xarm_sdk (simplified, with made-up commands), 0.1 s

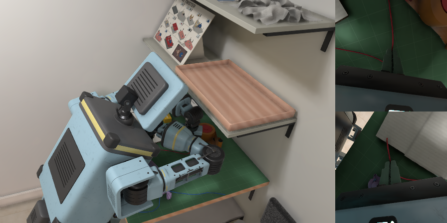R 229 85 870, -30 31 -90, 72 70 0, 2. L 513 18 872, 10 12 -99, 80 -60 0, 2. Base. Camera -210 -863 1861, 44 69 -58, 86 -50 7
right.set_servo_cartesian([229.4, 85.3, 870.4, 179.8, -25.5, 134.1])
right.set_gripper_position(14)
left.set_servo_cartesian([512.8, 17.6, 871.6, 179.8, -9.0, 53.3])
left.set_gripper_position(12)
base.move(0.0, 0.0, 0.0)

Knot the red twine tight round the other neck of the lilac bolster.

right.set_servo_cartesian([229.5, 85.2, 870.3, 179.8, -25.5, 134.1])
right.set_gripper_position(0)
left.set_servo_cartesian([498.9, 7.2, 895.5, 179.7, -10.5, 33.4])
left.set_gripper_position(0)
base.move(0.1, 0.0, 0.0)
